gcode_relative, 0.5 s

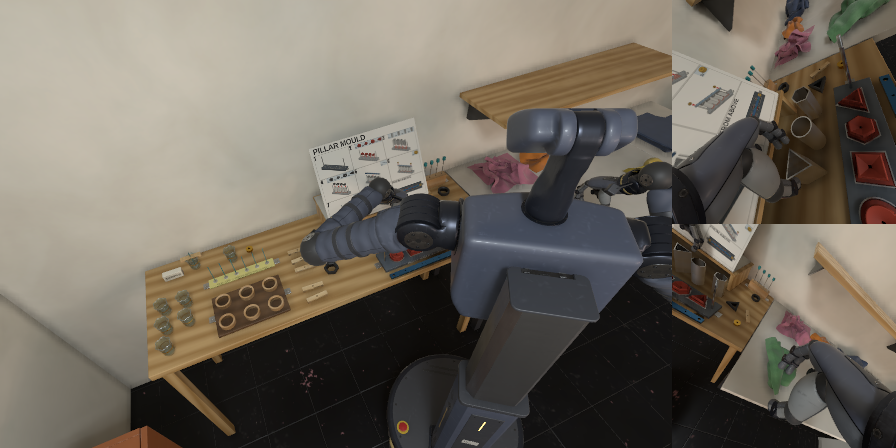R 431 -271 266, 0 0 -100, 87 50 0, 47, tips 15 16 124, 24 78 125, 7 78 125, -9 40 66, -21 39 60. L 466 304 116, 0 0 -100, -91 42 0, 53, tips 15 -13 124, 24 -81 125, 6 -81 125, -10 -40 66, -21 -39 59. Base. Camera -513 234 1097, 66 21 -72, 23 -97 -8

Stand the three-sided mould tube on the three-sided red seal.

T1 G91 G1 X0.0 Y0.0 Z0.0 A0.0 B0.0 C0.0 S47.3
T2 G91 G1 X-0.2 Y-0.7 Z-37.0 A0.0 B0.0 C0.0 S52.5
